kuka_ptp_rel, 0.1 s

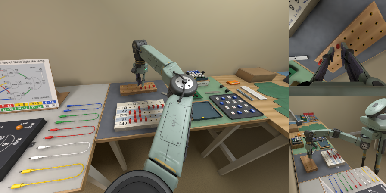R joints 39 106 -85 62 -78 102 -114, 847 -70 81, 0 0 -100, 66 76 0, 19. Torso joints 521. Base. Head -8 40. Camera 240 -12 461, 76 -11 -64, -14 -99 0

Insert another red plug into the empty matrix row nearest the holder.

PTP_REL {A1 -0.01, A2 -0.05, A3 -0.03, A4 0.00, A5 -0.02, A6 -0.04, A7 0.00}
